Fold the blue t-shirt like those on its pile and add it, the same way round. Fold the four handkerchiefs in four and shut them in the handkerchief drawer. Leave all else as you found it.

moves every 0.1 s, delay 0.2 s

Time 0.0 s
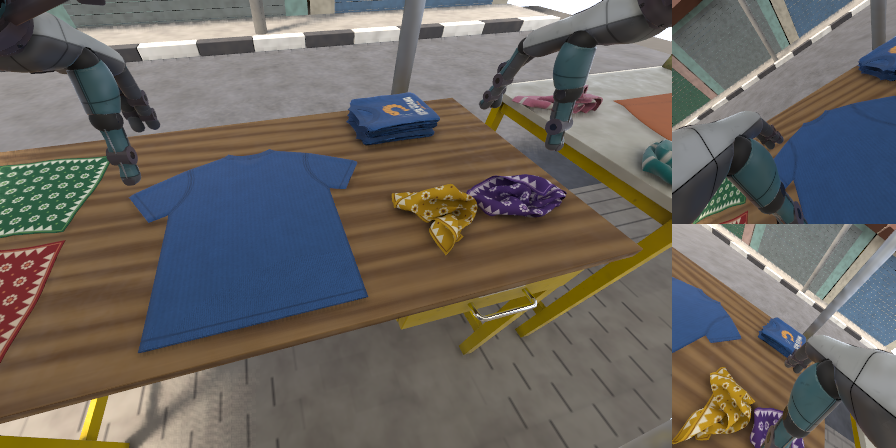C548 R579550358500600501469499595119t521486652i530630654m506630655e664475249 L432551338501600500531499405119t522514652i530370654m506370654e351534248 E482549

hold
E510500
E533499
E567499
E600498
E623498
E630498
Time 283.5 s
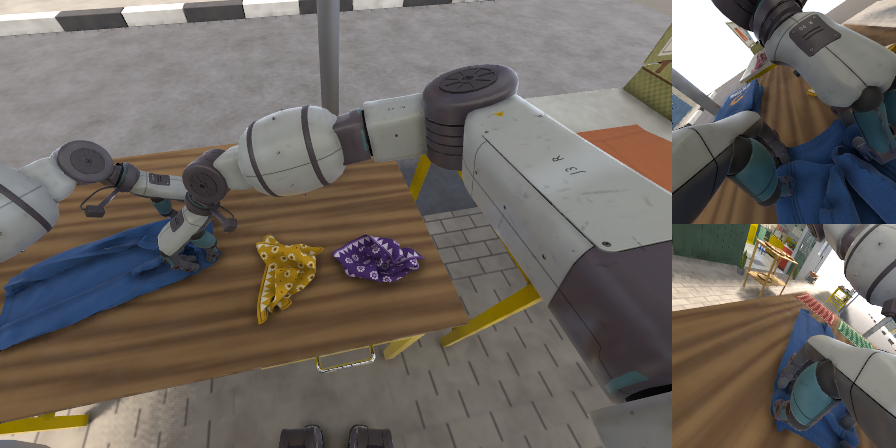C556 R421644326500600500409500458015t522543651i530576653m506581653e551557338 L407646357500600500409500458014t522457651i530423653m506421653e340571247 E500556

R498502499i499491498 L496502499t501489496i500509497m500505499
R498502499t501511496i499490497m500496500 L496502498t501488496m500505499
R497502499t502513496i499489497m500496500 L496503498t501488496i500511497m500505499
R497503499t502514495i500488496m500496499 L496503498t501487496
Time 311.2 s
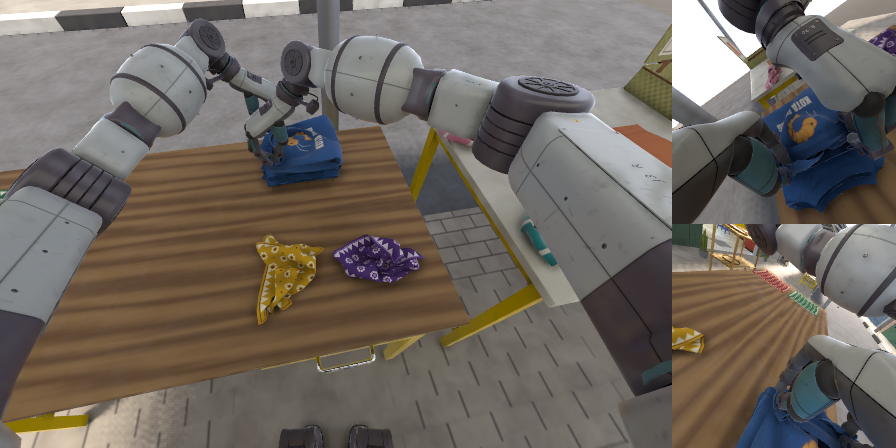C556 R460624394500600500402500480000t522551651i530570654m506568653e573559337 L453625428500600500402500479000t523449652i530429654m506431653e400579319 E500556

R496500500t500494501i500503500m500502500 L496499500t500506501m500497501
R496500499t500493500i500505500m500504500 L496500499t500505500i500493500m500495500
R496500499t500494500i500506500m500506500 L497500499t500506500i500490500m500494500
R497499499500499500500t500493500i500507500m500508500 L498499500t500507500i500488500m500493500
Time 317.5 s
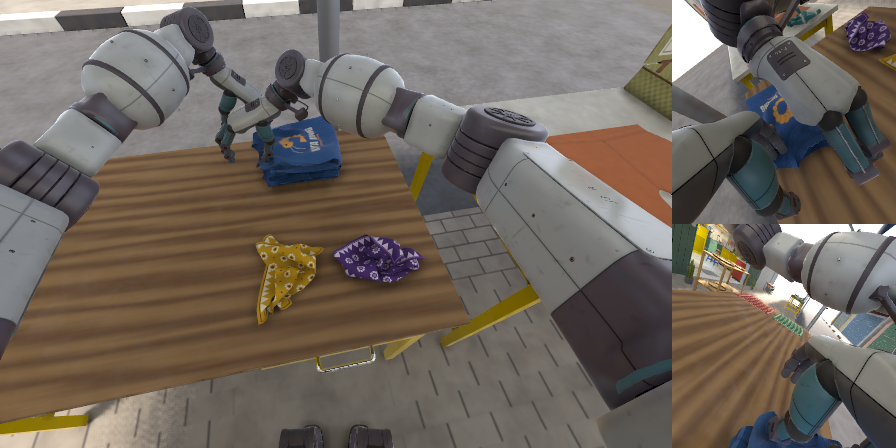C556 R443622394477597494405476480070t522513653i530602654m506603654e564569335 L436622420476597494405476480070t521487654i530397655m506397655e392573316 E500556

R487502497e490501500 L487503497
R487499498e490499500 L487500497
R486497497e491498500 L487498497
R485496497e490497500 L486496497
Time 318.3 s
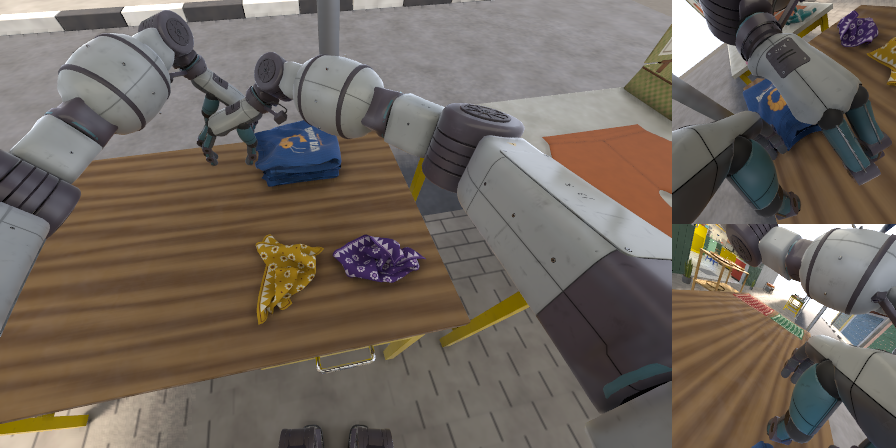C556 R432622392477597494405476480070t522513653i530602654m506603654e555568336 L424623418477597495405476480070t521487654i530397655m506397655e386573312 E500556

R491475497 L491475498
R495484499 L494485499
R498495500 L498495500
L500501500
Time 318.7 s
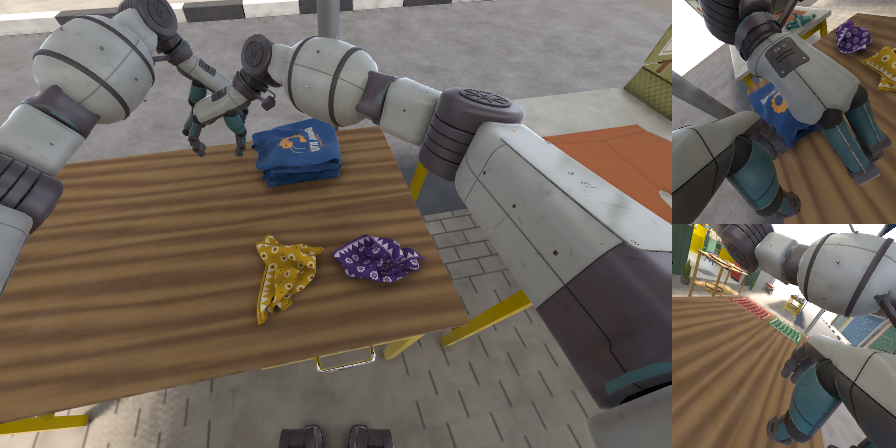C556 R427612391477597494405476480070t522513653i530602654m506603654e553562337 L420613417476597495405476480070t521487654i530397655m506397655e383569312 E500556

R500500501500500501500
hold
hold
E507501
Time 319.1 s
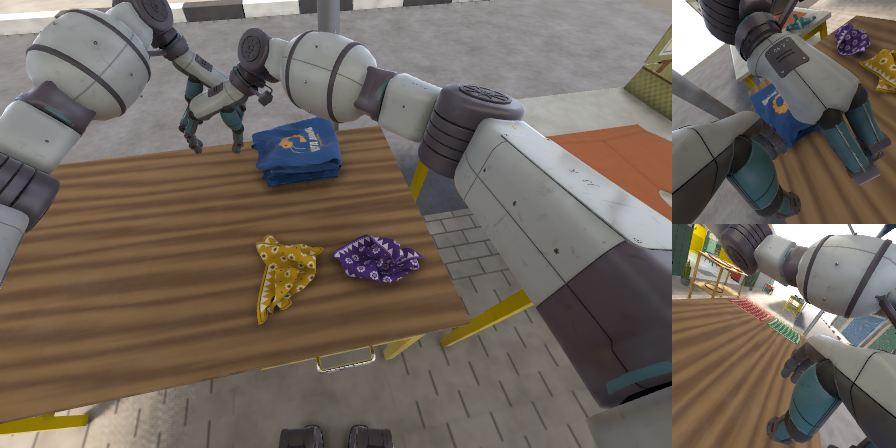C556 R427611391477597494405476480070t522513653i530603654m506603654e553562337 L420612417476597494405476480070t521487654i530397655m506397655e383568312 E500556

E526502
E555504
E588506
E618509
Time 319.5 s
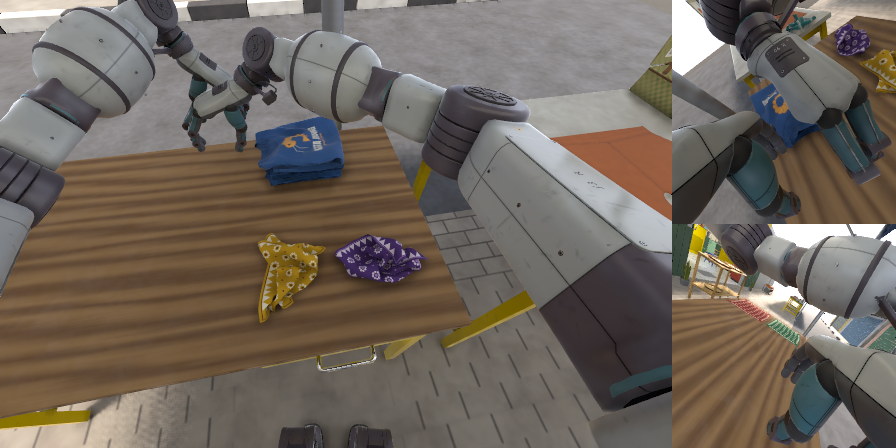C556 R431611393476597495405475483070t522513653i530603654m506603654e556562336 L425612419476597495404476483070t521487654i530397655m506397655e385568315 E502556

E641511
E656512
E660512
E654511
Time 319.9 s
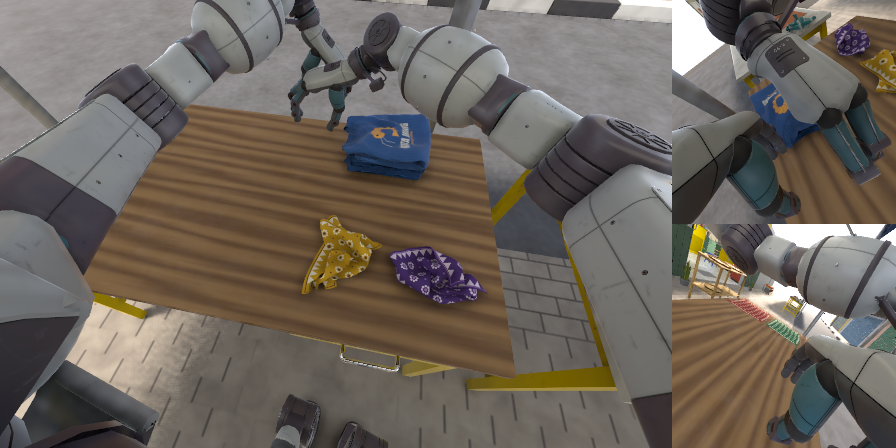C558 R504610410476597505406475524070t522513653i530603654m506603654e593561306 L509611436476597505406476524070t521487654i530397655m506397655e429568358 E526558

E638510
E614509
E581506
E547504
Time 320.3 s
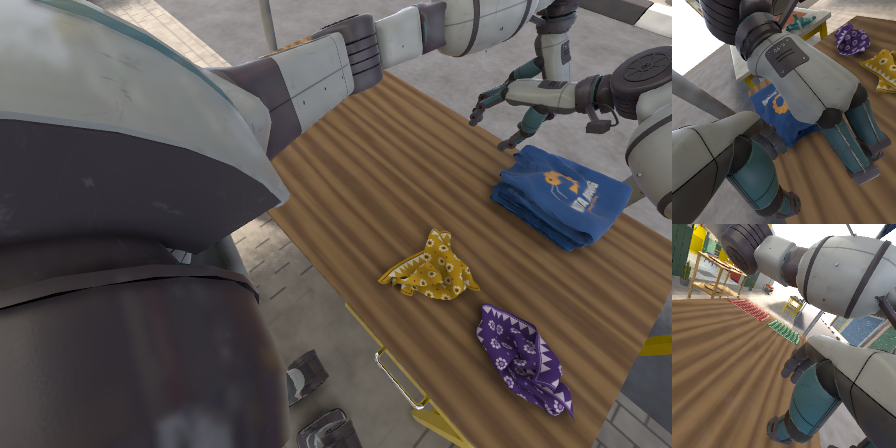C560 R610610375484597519440475576070t522513653i530603654m506603654e617561238 L630610393485597519440476576070t521487654i530397655m506397655e519567380 E564561

hold
hold
hold
hold
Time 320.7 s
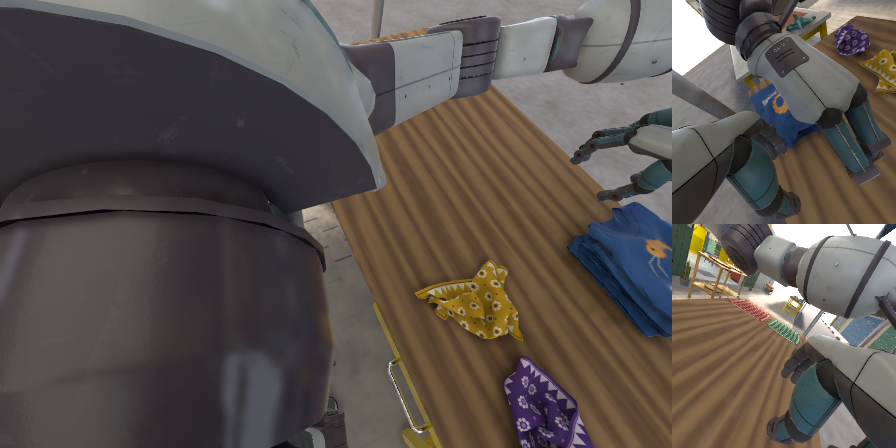C562 R644609341490597522464475590070t522513653i530603654m506603654e613560207 L668610352490597522464476590070t521487654i530397655m506397655e558567370 E580562

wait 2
E497499
E483498
E458495
E426492
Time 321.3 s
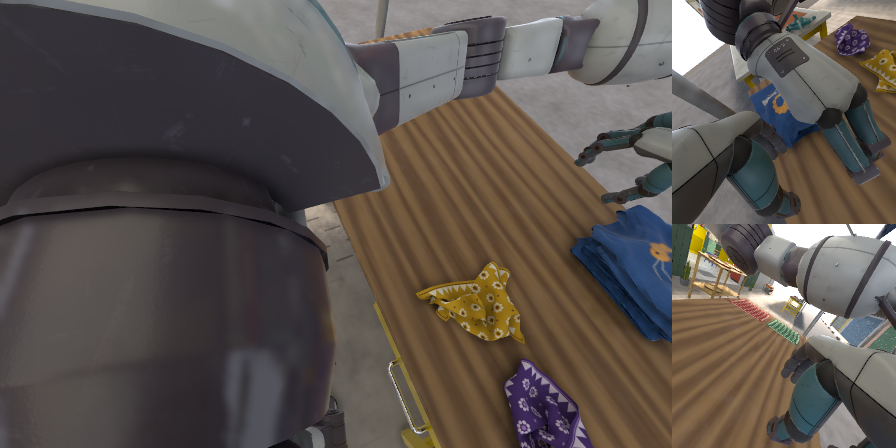C562 R644609341490597522464475590070t522513653i530603654m506603654e613561207 L668610352490597522464476590070t521487654i530397655m506397655e558567370 E580562

E395489
E369486
E349484
E337482
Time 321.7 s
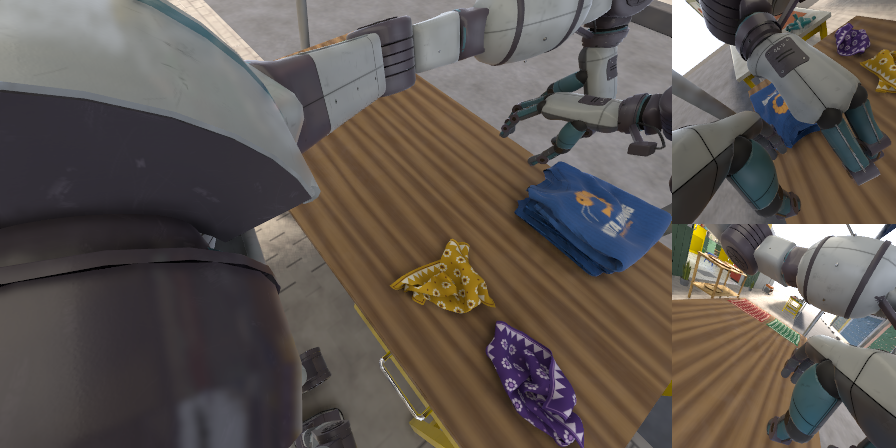C560 R606610378483597518438475575070t522513653i530603654m506603654e617561241 L625611396484597518438476575070t521487654i530397655m506397655e515567380 E562560

E333482
E338482
E351484
E373486
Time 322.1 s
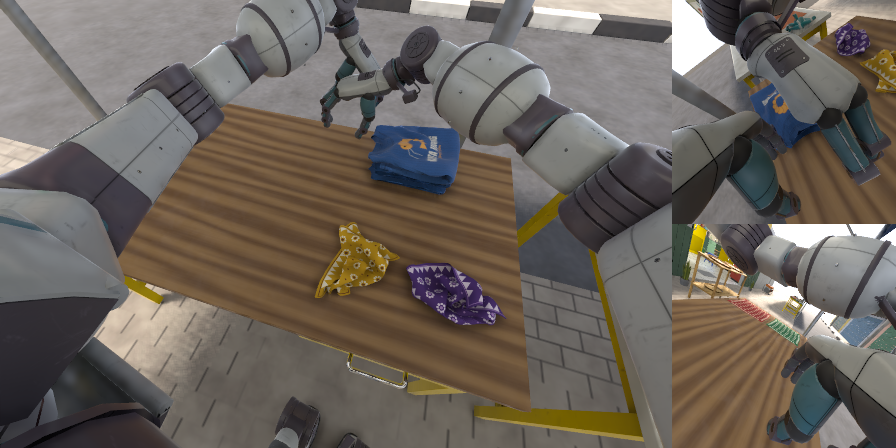C555 R494611409476597504405475519070t522513653i530603654m506603654e589562310 L498612435476597504405476519070t521487654i530397655m506397655e423568354 E523556

E401489
E434493
hold
hold
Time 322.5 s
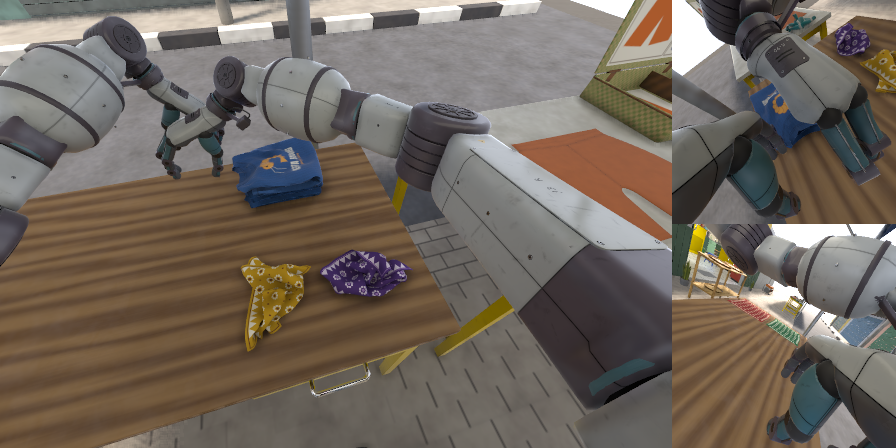C552 R408612379477597491408475469070t522513653i530603654m506603654e540563341 L398613404477597492408476469070t521487654i530397655m506397655e374569295 E493553

hold
hold
hold
hold
hold
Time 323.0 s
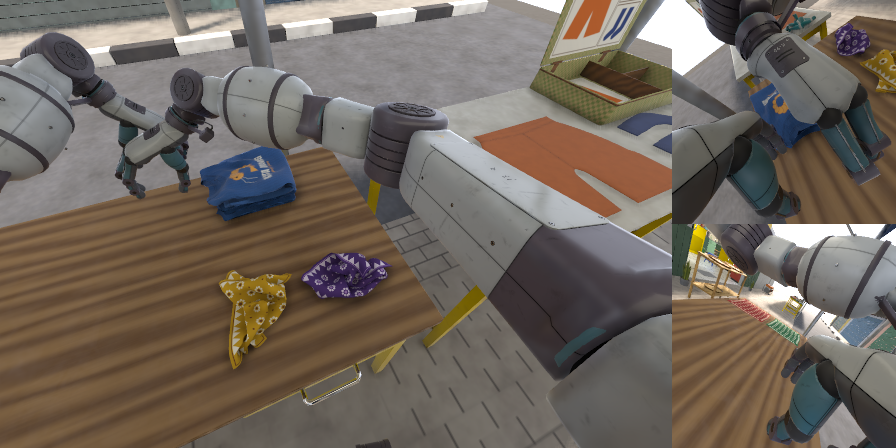C552 R396612371478597489411475461070t522513653i530603654m506603654e531563344 L384613394478597490411476461070t521487654i530397655m506397655e369569284 E488552

B498501500
B493503500
B485507501
B476512501
B467517502
B459521502
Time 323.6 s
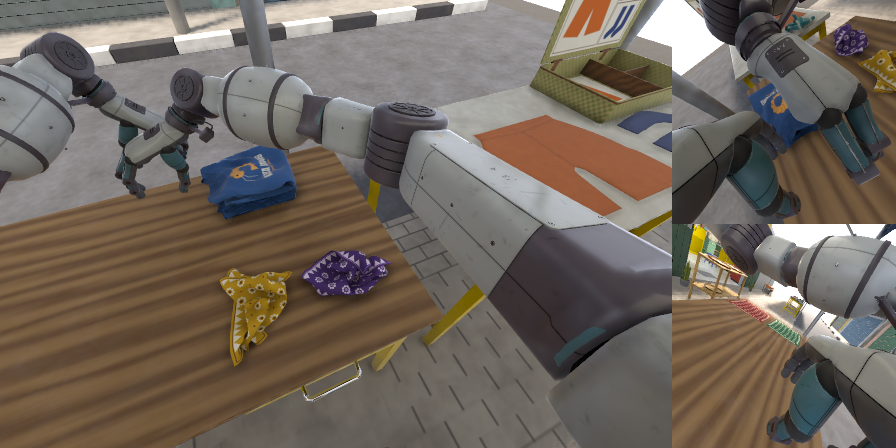C552 R396612370478597489411475461070t522513653i530603654m506603654e530563343 L384613394478597489411476461070t521487654i530397655m506397655e369569283 E488552

B453524502
B448526502
B443528503
B440530503
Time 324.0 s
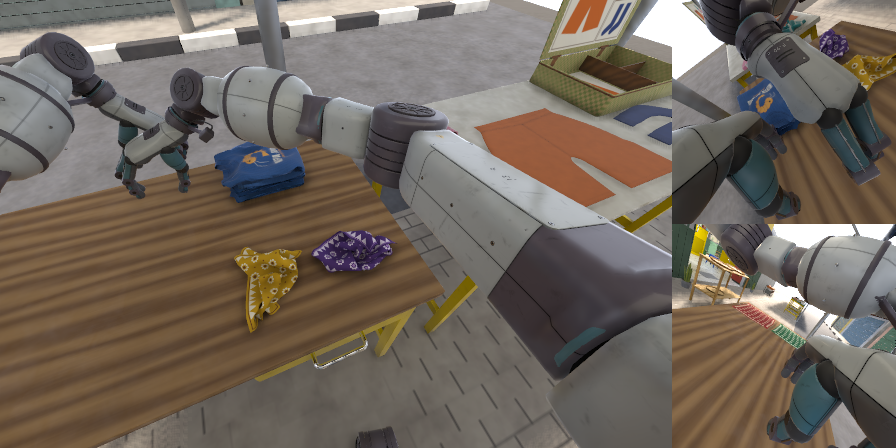C552 R396612370478597489411475461070t522513653i530603654m506603654e531563343 L384613394478597489411476461070t521487654i530397655m506397655e369569284 E488552

B437532503
B436533503
B435532503
B436532503
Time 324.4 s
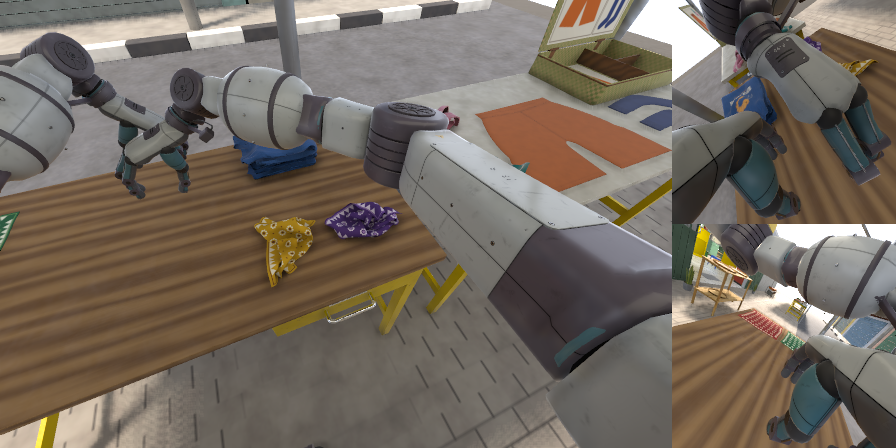C552 R396612370478597489411475461070t522513653i530603654m506603654e531563344 L384613394478597490411476461070t521487654i530397655m506397655e369569284 E488552

B439531503
B442529503
B446527503
B451524502
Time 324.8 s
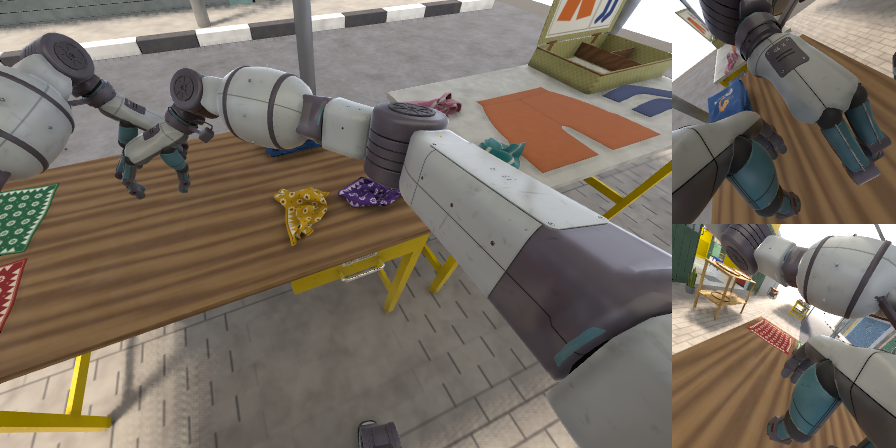C552 R396612371478597489411476461070t522513653i530603654m506603654e531563344 L384613394478597490411476461070t521487654i530397655m506397655e369569284 E488552

B458521502
B465518502
R501501502 B473514501
B481510501
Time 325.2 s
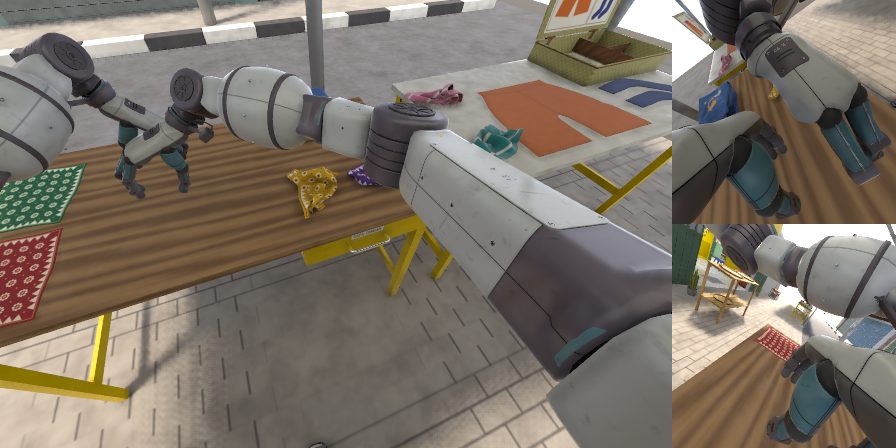C552 R396612371478597489411476461070t522513653i530603654m506603654e531563345 L384612395478597490411476461070t521487654i530397655m506397655e369570285 E488552

B489505501
hold
hold
hold
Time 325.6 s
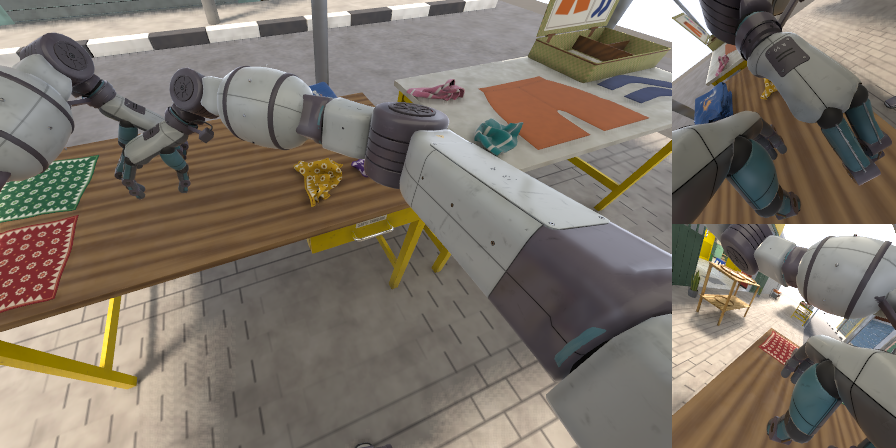C552 R396612371478597489411476461070t522513653i530603654m506603654e531563345 L384613395478597490411476461070t521487654i530397655m506397655e370570285 E488552

hold
hold
hold
hold
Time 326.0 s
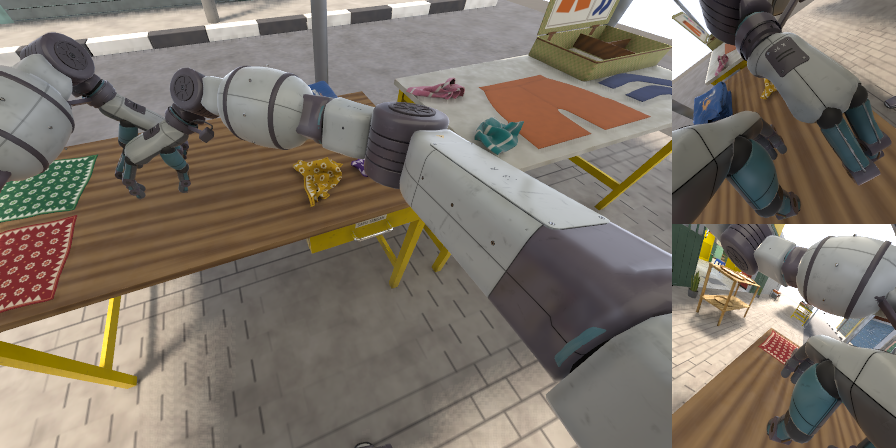C552 R396612370478597489411475461070t522513653i530603654m506603654e531563343 L384613394478597490411476461070t521487654i530397655m506397655e369569284 E488552

hold
hold
hold
R517498497500505499500t500502500i500498500m500499500 L500499495501496500500t501499500i500501500m500502500
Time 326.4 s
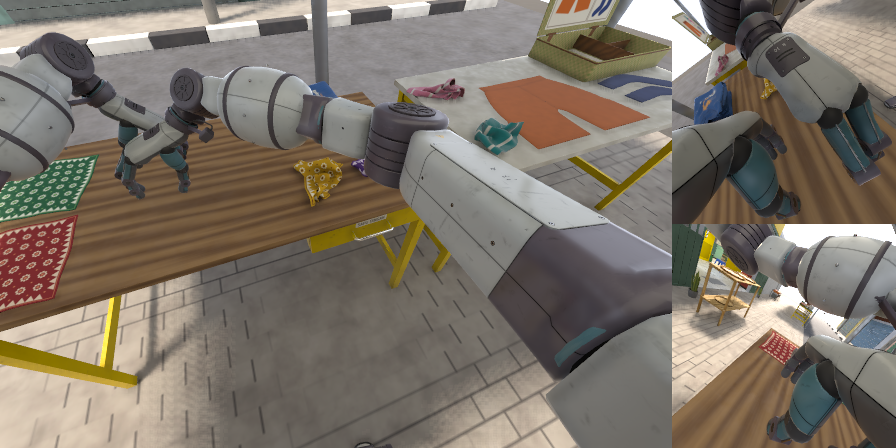C552 R396612370478597489411475461070t522513653i530603654m506603654e531563344 L384613394478597490411476461070t521487654i530397655m506397655e369569284 E488552

R534497495501510497500t500506500i500495500m500495500 L500497491501492499500t501495500i500505500m500505500
R544495494501512497500t500509500i500491500m500492500e560486512 L501496488502490499500t500492500i500508500m500508500
R544494492500511497500t500511500i500494500m500490500e556482509 L502495488502490499500t500490500i500510500m500510500
R543496492500511497500t500504500i500495500m500495500e553482506 L500498488502490499500t500490500i500511500m500511500
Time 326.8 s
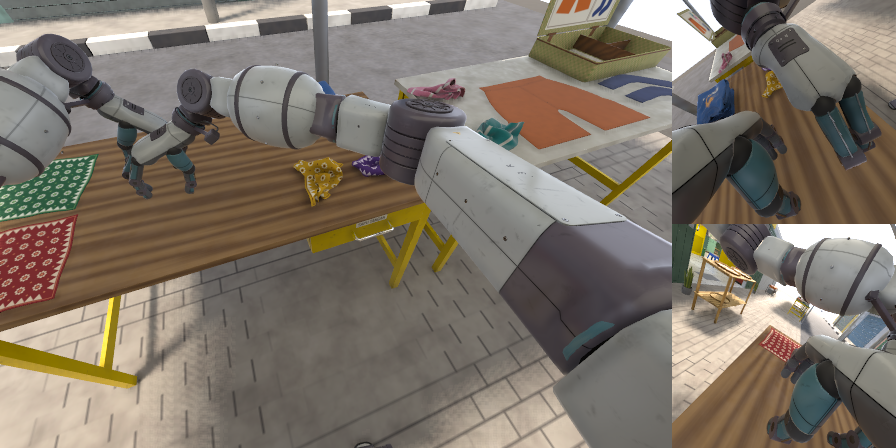C552 R403612370480597491408478467066t522514653i530601654m506602654e541562346 L384613392479597489413476456067t521486654i530398655m506399655e368570281 E488552

R541497493500511497500t500503500i500496500m500495500e550481503 L499497489502490499500t500490500i500505500m500505500
R541496494500511497500t499502500e547478501 L499498489502490499500t500497500i500505500m500505500
R542496494500511497500t500504500m500498500e545477499 L501497489501490499500t500497500i500503500m500503500
R542496493500512497500t500499500 L501497489501490499500t500498499
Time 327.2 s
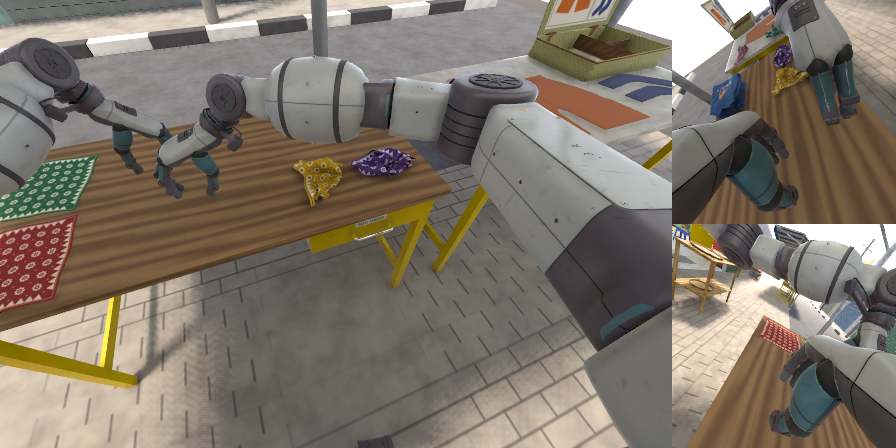C552 R421609366482598496403482483050t522523653i530593654m506593654e563554349 L384611388481598489421479443043t522474654i530410655m506410655e362572273 E488552

R542496493500512496500t500501500 L501497489502490499500t500492498i500506499m500503499
R542496493500511496500t500507499i500495500m500497500 L499497489502490499500t500498500i500501500m500501500
R541496493500511496500t500501500i500499500m500500501e538480492 L500497489502491499500t500501500
R541497494500511496500e538481490 L500498488501491499500
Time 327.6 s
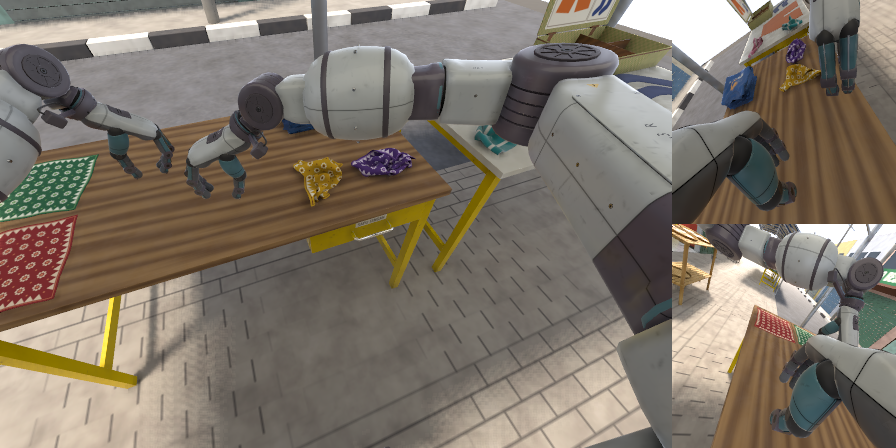C552 R438608364486599499401486500047t522524653i530591654m506591654e582544348 L385609383484598489430481432035t522470653i530414655m506414655e357573266 E488552

R541496494501511497500t500499500i500500501m500499500e538485488 L501497489502490499500
R541502493502512501500t500504500i500496500m500495499e542496485 L502497489502490499500
R541508492503512504500t500504500 L504498490502490499500
R540511492503512506500t500500501i500498500m500499500 L504497490501490499500
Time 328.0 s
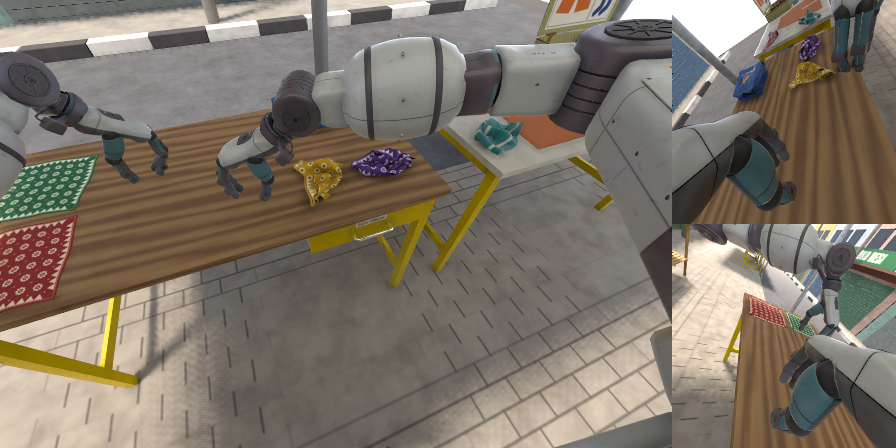C552 R456607361490599502402490516043t521526653i530590654m506590655e598537344 L385609379487599489440483422036t521470653i530414655m506414655e354574258 E488552

R540509493503512507500t500504500i500496500m500499500 L505496491501490499500
R540511492503513507500t499500500i500499500 L504497491502491499500
R539512491504513506500t500503500i500498500 L504497491502491499500
R539511491504512506500t500499500i500501500e542525465 L504497490502490499500
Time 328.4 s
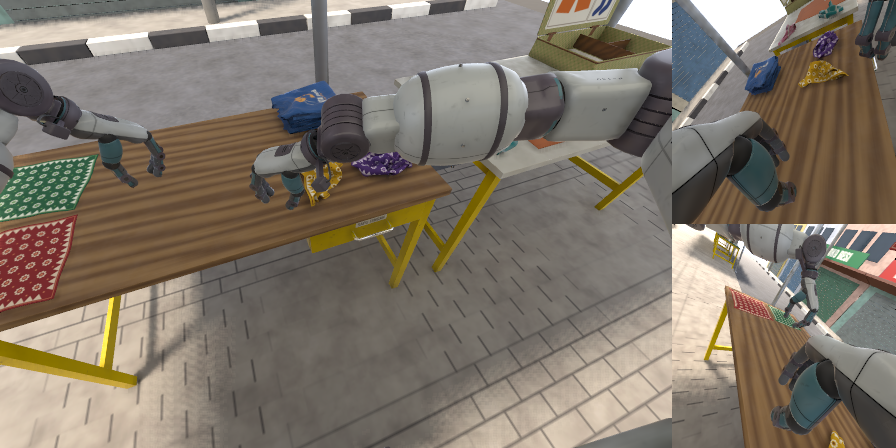C552 R472610358483598509407481533037t521529653i530586655m506586654e618543335 L387607374490599490452486413036t521471653i530414655m506414655e351574252 E488552

R539511492504512507500t501500500e541523462 L504497490501490499500
R539511492504512507500t500499500e540522460 L504497490501490500500
R539513491504512507500e538522458 L505499490501490500500
R539512492504513507500e535518457 L504497491502490499500
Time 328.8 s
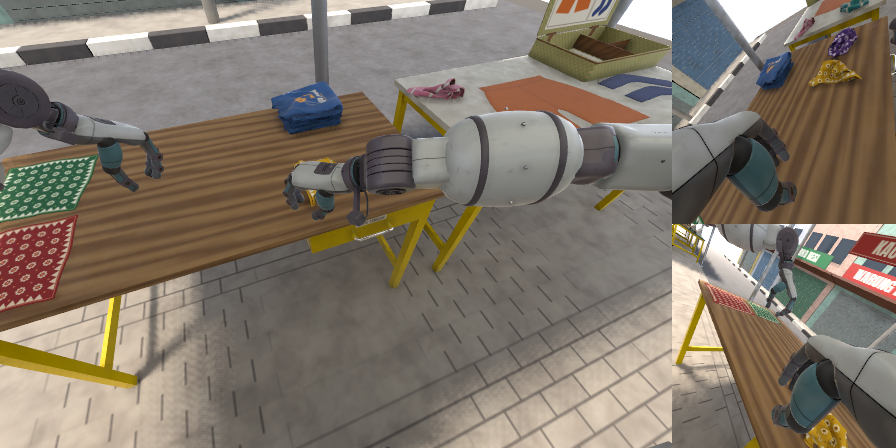C552 R489614356476595518417470548034t521531653i530585655m506585654e637554320 L388606371492599491464489407036t521471653i530414655m506414655e349574247 E488552

R539512492504513507500e532514457 L504496491502490499500
R539512492505513506500e530510458 L504497490502491499500
R538514492505512506500t500501500i500499500m500499500 L504498490501491499500
R532518496506510507500t500503500i500498500 L504497492501491499500
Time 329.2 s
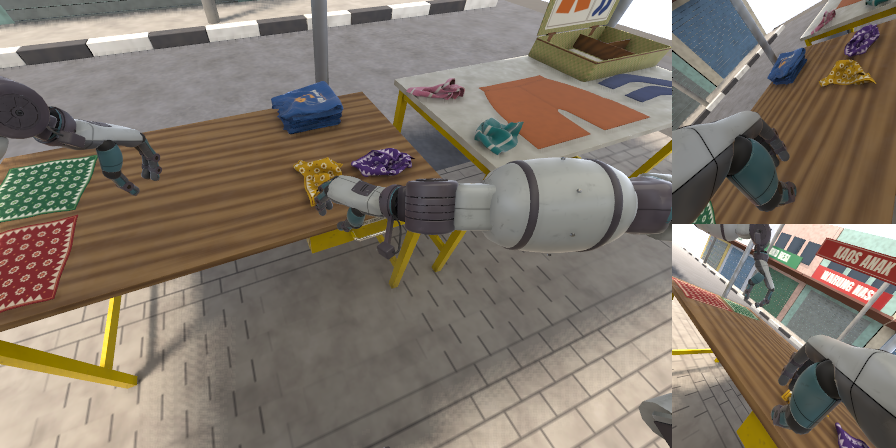C552 R505618352470591528431459560035t522530653i530585655m506585654e651562302 L390605367494600493478492403036t521471653i530414655m506414655e347573242 E488552

R524523499508509506500t500501500i500499500 L506498494501492500500
R520526502510508506500 L506499494501492500500
R519526502510507506500 L505499494501492500500
R520527501510507506500 L505498494501493499500e498497495
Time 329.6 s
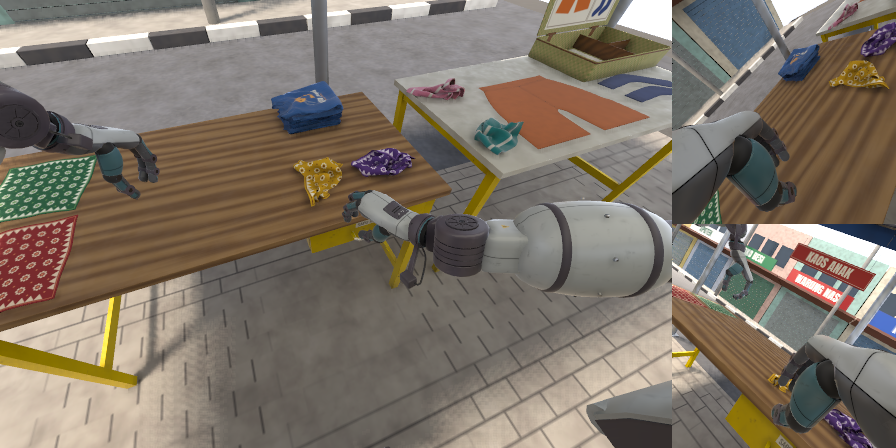C552 R518625351467585540445448565032t522532653i530584655m506584654e660565288 L392603363496600494491494401036t521471653i530414655m506414655e346573239 E488552

R520527501510508506500 L505497494502493499500e498496496
R519526501510508506500e499517489 L506497494501493500500
R519527501509507506500e498516492 L506499494501492500500
R519527501509507506500 L506497495501492499500
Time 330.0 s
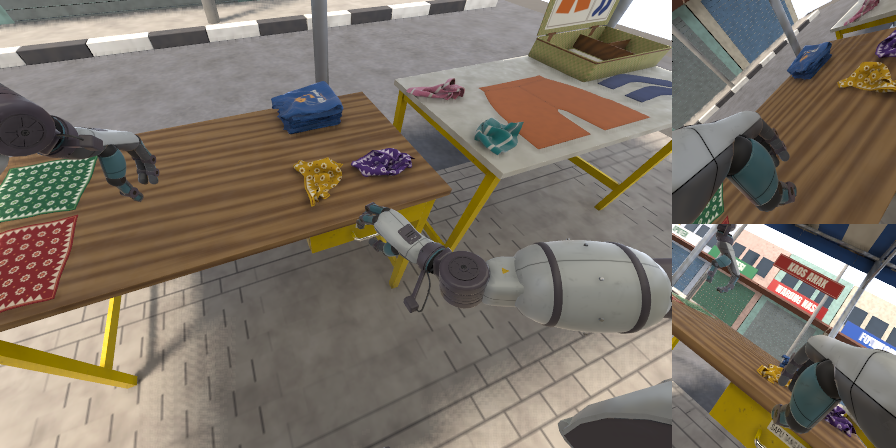C552 R526634352464575555457434562032t522531653i530584655m506584654e662572279 L395602361498600496502496400036t521471653i530414655m506414655e345572237 E488552

R519527501510508506500 L506498494501493499500
R519526501510508506500 L506497493501493500500
R518526502510507505500 L505498493501492500500
R512527506508506504500 L506498494501493499500
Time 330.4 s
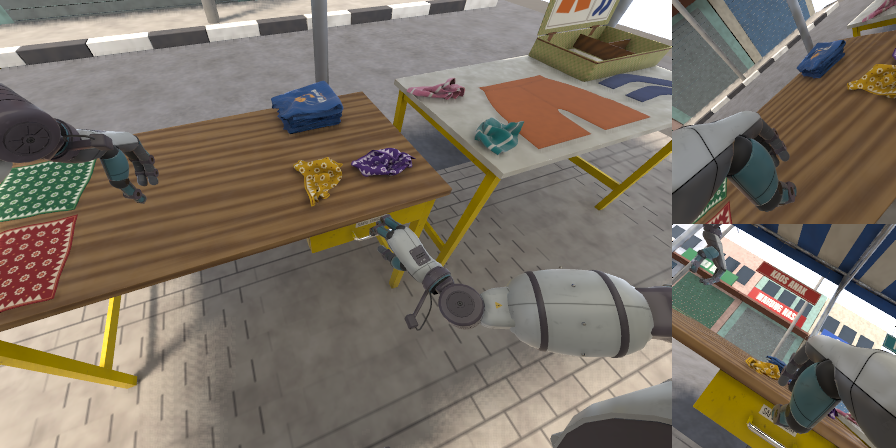C552 R534644353464564568469423556032t522531653i530584655m506584654e662579275 L397601358499600497513498401036t521471653i530414655m506414655e345573236 E488552

R504529511507506503500 L506499495501493499500
R500529514507505503500e480530506 L506499495501493500500
R500527513506505502500 L505499495501494500500
R501517508504503501500 L503498497501496500500
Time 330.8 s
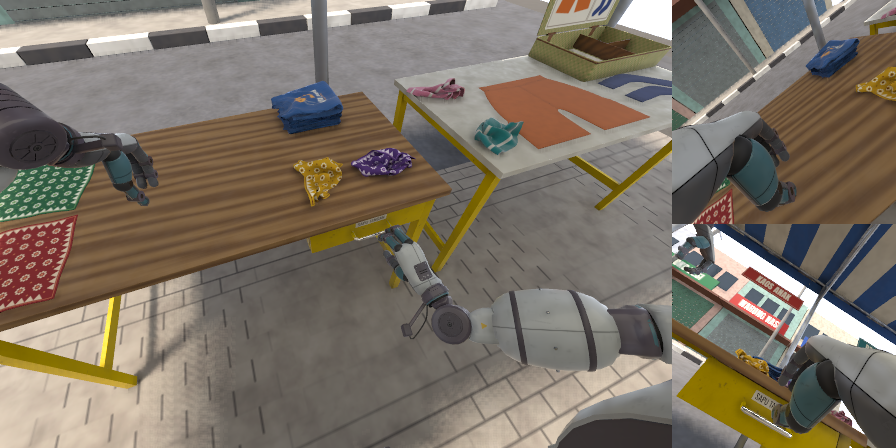C552 R540655356466552578479415548032t522531653i530584655m506584654e657589274 L400600356500600499524499403036t521471653i530414655m506414655e345573235 E488552

R500507502
hold
L500500500
hold
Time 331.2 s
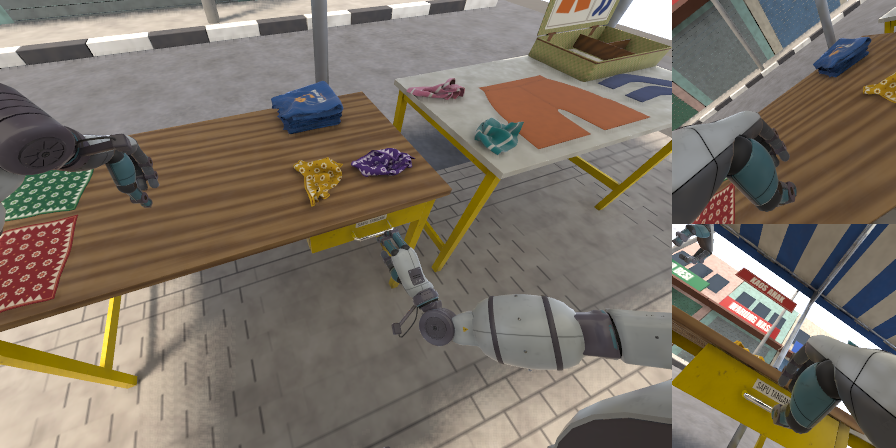C552 R540662360468546583483411543032t522531653i530584655m506584654e652597275 L401600354500600501530501405036t521471653i530414655m506414655e345574236 E488552

hold
R498504507
R496508513
R495509517
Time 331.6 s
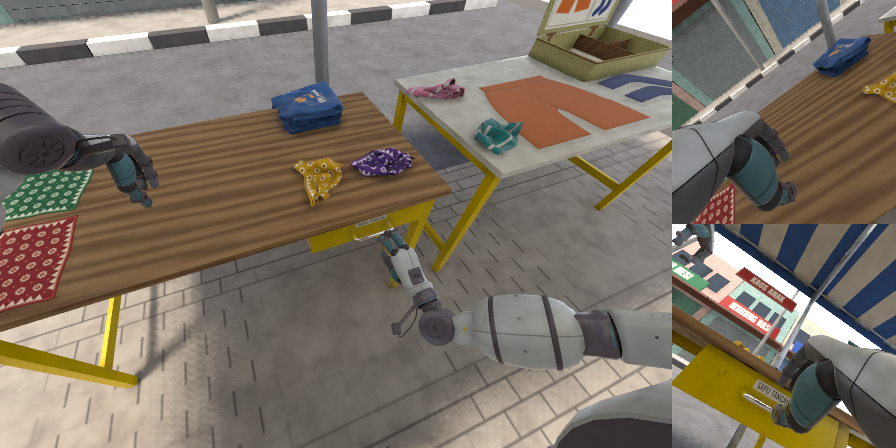C552 R540662360468547582483412544032t522531653i530584655m506584654e652597275 L401600355500600500530500405036t521471653i530414655m506414655e346574236 E488552

R495508517
R494508517
R495508516
R495508516
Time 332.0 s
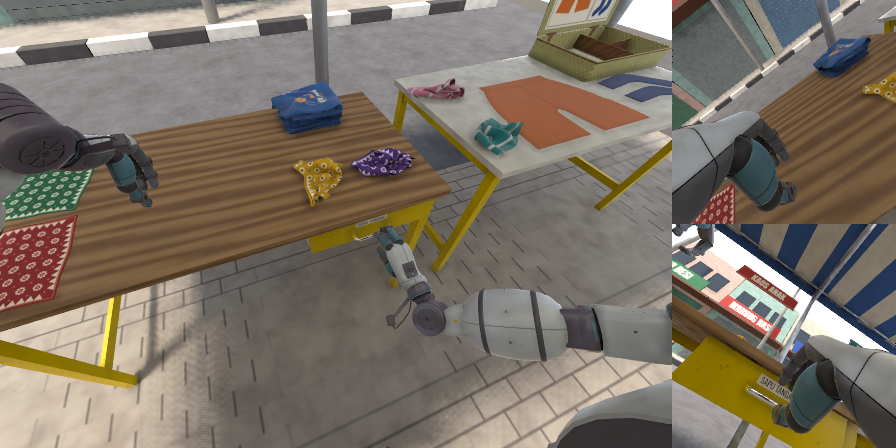C552 R537666367468547582483412544032t522531653i530584655m506584654e649600277 L401600355500600500530500405036t521471653i530414655m506414655e346574236 E488552

R495508515499501500500e491506509
R497506509
R499502503
R500500500
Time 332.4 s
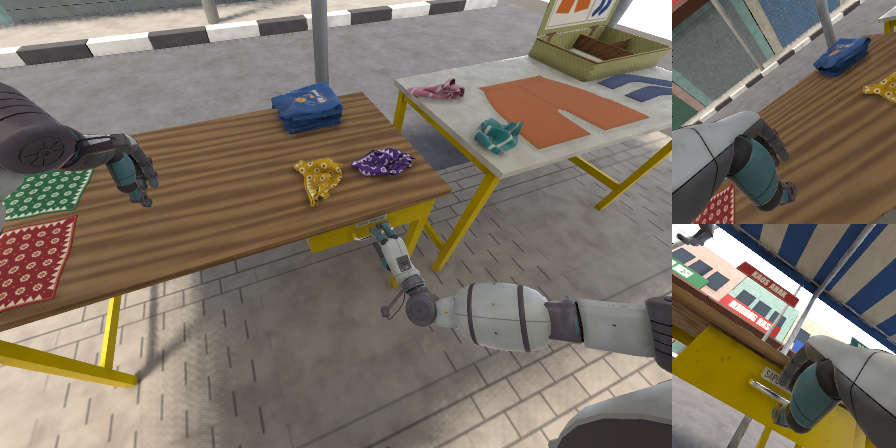C552 R536669373469547582484412544032t522531653i530584655m506584654e645603280 L401600354500600500530500405036t521471653i530414655m506414655e346574236 E488552

hold
hold
R500500500
R500501501
R499502503
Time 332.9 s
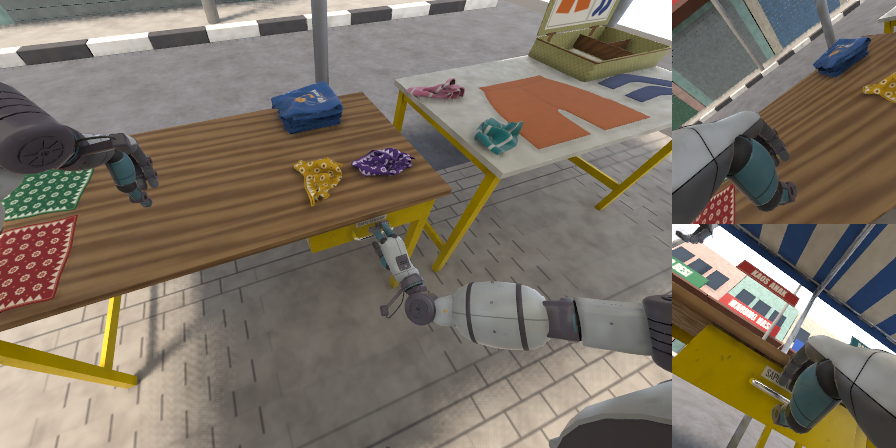C552 R535669373469547582484412544032t522531653i530584655m506584654e644604281 L401600354500600500530500405036t521471653i530414655m506414655e346574236 E488552

R498502504
R498502505
R498503505501499499500
R498503505
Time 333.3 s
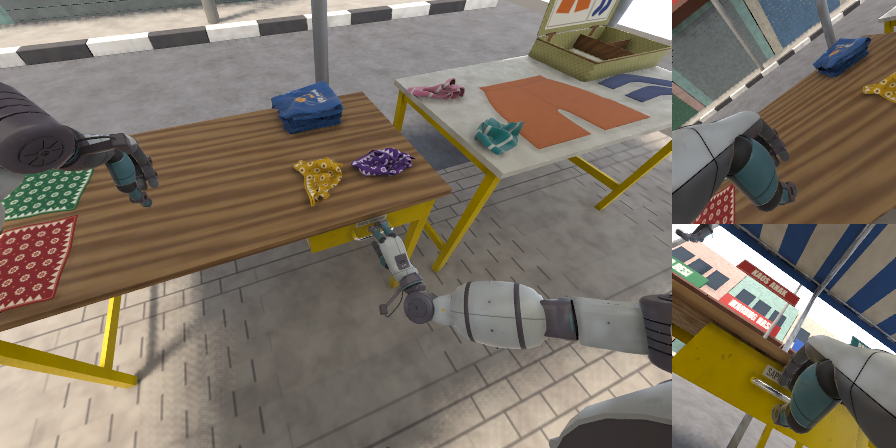C552 R535670375469547582484412544032t522531653i530584655m506584654e643604281 L401600354500600500530500405036t521471653i530414655m506414655e346574236 E488552

R499503505500500500500
R499502505
R498502504
hold
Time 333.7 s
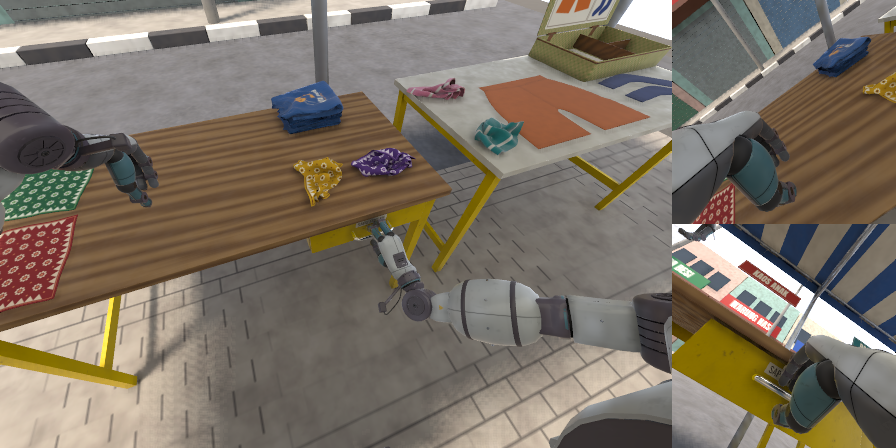C552 R534671377469547582483412544032t522531653i530584655m506584654e642605282 L401600354500600500530500405036t521471653i530414655m506414655e346574236 E488552

hold
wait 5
Rt500503500i500497500m500497500
Rt500505500i500495500m500496500
Ri500495500m500496500
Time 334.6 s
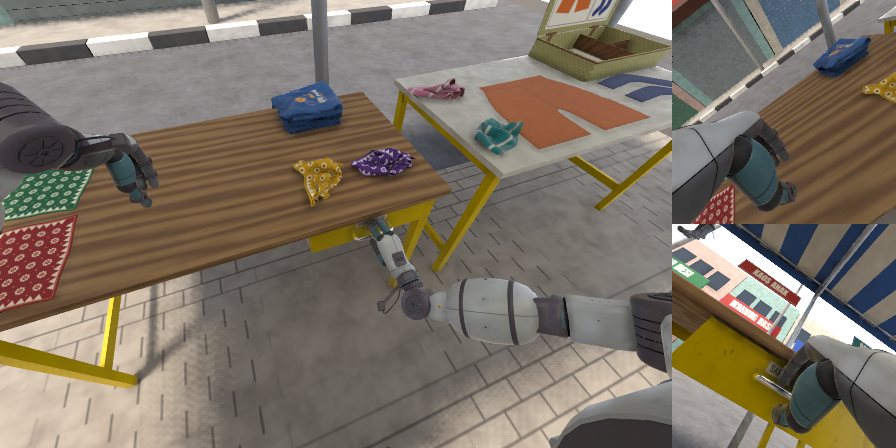C552 R534671377469547582483412544032t522531653i530584655m506584654e641606283 L401600354500600500530500405036t521471653i530414655m506414655e346574236 E488552

Rt500504500i500495500m500496500
Rt500504500i500495500m500496500
Rt500504500i500495500m500496500
Rt500504500i500495500m500496500
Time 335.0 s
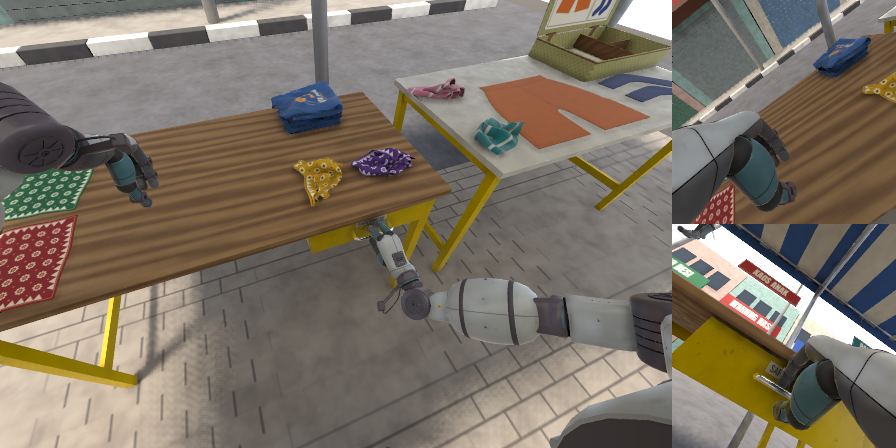C552 R534671377469547582483412544021t522537653i530578655m506579654e641606283 L401600354500600500530500405036t521471653i530414655m506414655e346574236 E488552

Rt500504500i500495500m500496500
R500500501t499504500i500494500m500495500
Rt499504500i500494500m500495500
R500500500500500501500t500505500i500494500m500495500
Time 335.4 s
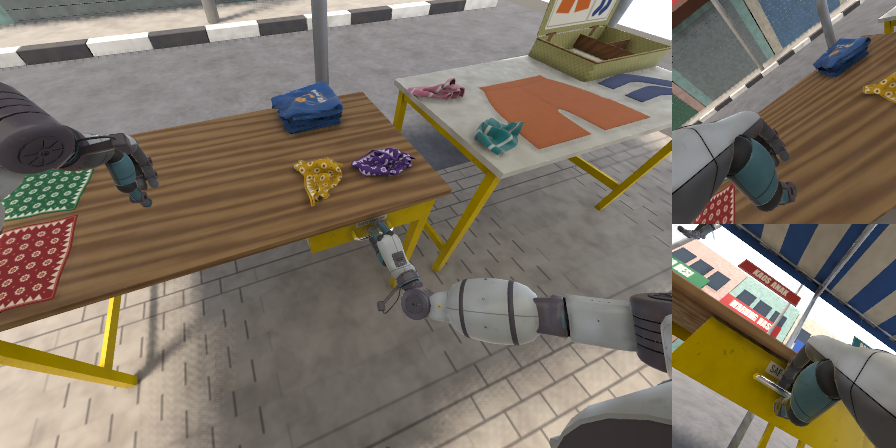C552 R534671377469547582483412544011t522542653i530572655m506574654e641606283 L401600354500600500530500405036t521471653i530414655m506414655e346574236 E488552

Rt500505500i500499499m500495500
Rt500505500m500495500
Rt501506498i500492498m500498499
Rt502515494i499485496m500496497
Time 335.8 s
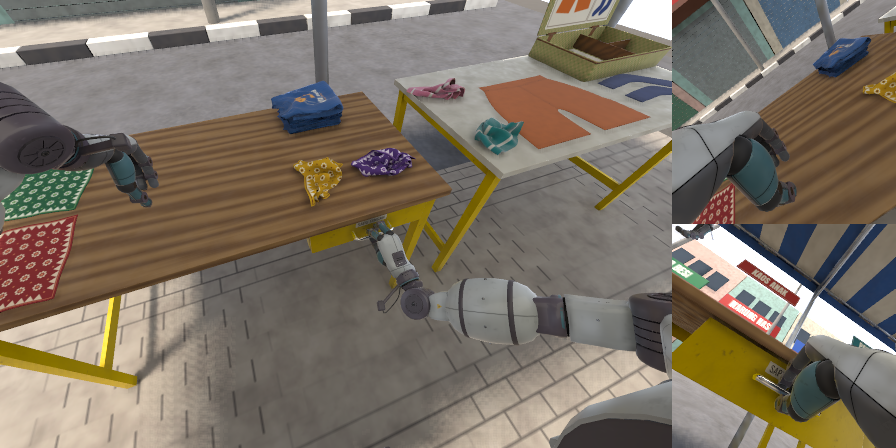C552 R534671378468547582484412544003t521546654i530569655m506569655e641606283 L401600354500600500530500405036t521471653i530414655m506414655e346574236 E488552

Rt503524489i499479492m501493495
R501500498t503524490i499480491m501493496
R502499495t503524490i499481491m501493497
R502498493i498483493m500496499
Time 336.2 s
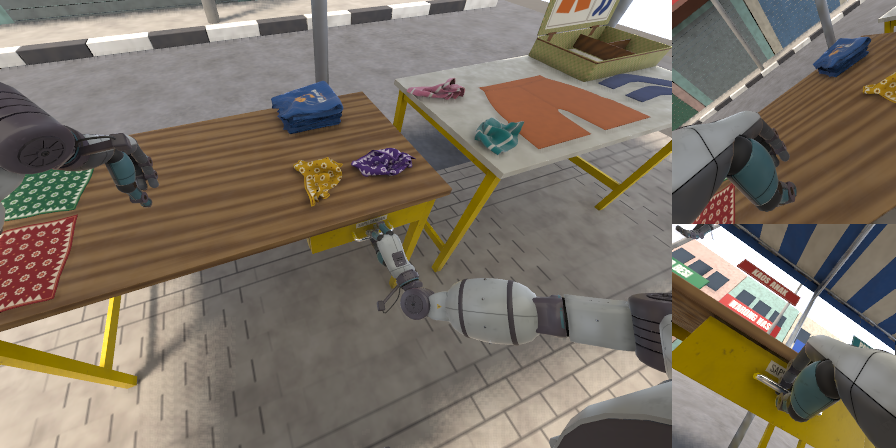C552 R534672378468547582484412544000t522550652i530565655m506566653e641606283 L401600354500600500530500405036t521471653i530414655m506414655e346574236 E488552

R503497492
R504497489
R506497486
R507497484
